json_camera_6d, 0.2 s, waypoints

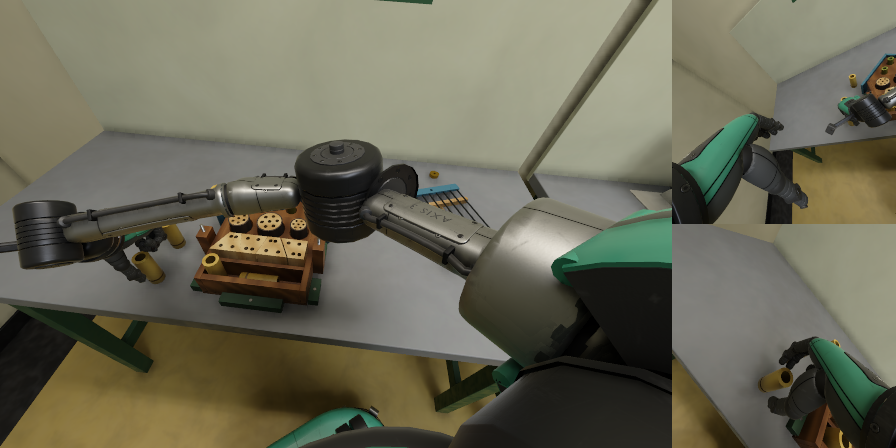R -364 70 509, -3 67 74, -24 -72 65, 52, tips 15 14 125, 23 80 125, 6 80 125, -10 41 65, -22 39 59. L -469 -8 125, -4 67 74, 31 71 -62, 96, tips 15 12 123, 21 -106 124, 4 -106 125, -13 -107 122, -28 -104 102. Base. Head -28 43. Camera 505, 4 -67 -74
{"right": {"position": [-0.364, 0.070, 0.509], "rotation": [-0.971, 0.156, -0.182, -0.238, -0.722, 0.649], "gripper": 0.052, "thumb": [0.015, 0.014, 0.125], "index": [0.023, 0.080, 0.125], "middle": [0.006, 0.080, 0.125], "ring": [-0.010, 0.041, 0.065], "little": [-0.022, 0.039, 0.059]}, "left": {"position": [-0.469, -0.008, 0.125], "rotation": [0.948, -0.206, 0.242, 0.315, 0.715, -0.625], "gripper": 0.096, "thumb": [0.015, 0.012, 0.123], "index": [0.021, -0.106, 0.124], "middle": [0.004, -0.106, 0.125], "ring": [-0.013, -0.107, 0.122], "little": [-0.028, -0.104, 0.102]}, "base": [0.000, 0.000, 0.000], "head": [-0.486, 0.750]}

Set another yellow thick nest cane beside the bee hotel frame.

{"right": {"position": [-0.364, 0.059, 0.497], "rotation": [-0.971, 0.156, -0.182, -0.238, -0.722, 0.649], "gripper": 0.052, "thumb": [0.015, 0.014, 0.125], "index": [0.023, 0.080, 0.125], "middle": [0.006, 0.080, 0.125], "ring": [-0.010, 0.041, 0.066], "little": [-0.021, 0.039, 0.060]}, "left": {"position": [-0.469, -0.008, 0.125], "rotation": [0.948, -0.206, 0.242, 0.315, 0.715, -0.625], "gripper": 0.096, "thumb": [0.015, 0.012, 0.123], "index": [0.021, -0.106, 0.124], "middle": [0.004, -0.106, 0.125], "ring": [-0.013, -0.107, 0.122], "little": [-0.028, -0.104, 0.102]}, "base": [0.000, 0.000, 0.000], "head": [-0.486, 0.750]}
